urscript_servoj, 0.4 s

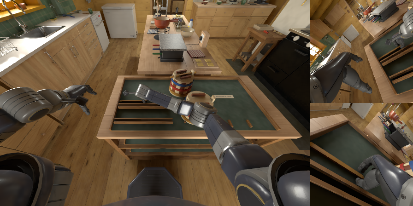R joints -6 62 -74 56 24 -68 66, 604 80 27, 2 0 -100, 100 1 2, 23, tips 15 28 124, 24 66 125, 7 66 125, -10 40 66, -22 39 59. L joints 96 91 -80 132 63 -60 47, 416 308 235, 21 1 -98, -98 -5 -21, 93, tips 16 8 124, 23 -98 127, 7 -102 125, -10 -40 66, -21 -39 59. Torso joints 602. Base. Head 0 52. Camera 109 2 617, 62 0 -78, 0 -100 0
servoj([-0.0978, 1.0876, -1.2932, 0.9847, 0.4165, -1.1919, 1.1595]) # right
rq_move(195) # right
set_thumb([0.015, 0.028, 0.124]) # right
set_index([0.024, 0.066, 0.125]) # right
set_middle([0.007, 0.066, 0.125]) # right
set_ring([-0.010, 0.040, 0.066]) # right
set_little([-0.022, 0.039, 0.059]) # right
servoj([1.6696, 1.5827, -1.4026, 2.2979, 1.1033, -1.0453, 0.8137]) # left
rq_move(9) # left
set_thumb([0.016, 0.008, 0.124]) # left
set_index([0.023, -0.098, 0.127]) # left
set_middle([0.007, -0.102, 0.125]) # left
set_ring([-0.010, -0.040, 0.066]) # left
set_little([-0.021, -0.039, 0.059]) # left
set_torso([0.602])
set_base([0.000, 0.000, 0.0000])
set_head([0.0020, 0.8999])

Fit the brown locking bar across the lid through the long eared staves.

servoj([-0.0984, 1.0869, -1.2939, 0.9828, 0.4156, -1.1902, 1.1604]) # right
rq_move(222) # right
set_thumb([0.015, 0.033, 0.124]) # right
set_index([0.024, 0.059, 0.125]) # right
set_middle([0.007, 0.059, 0.125]) # right
set_ring([-0.010, 0.040, 0.065]) # right
set_little([-0.021, 0.039, 0.059]) # right
servoj([1.6686, 1.5828, -1.4027, 2.2968, 1.1035, -1.0454, 0.8136]) # left
rq_move(4) # left
set_thumb([0.016, 0.008, 0.125]) # left
set_index([0.024, -0.102, 0.125]) # left
set_ring([-0.010, -0.040, 0.065]) # left
set_base([0.000, 0.000, 0.0003])
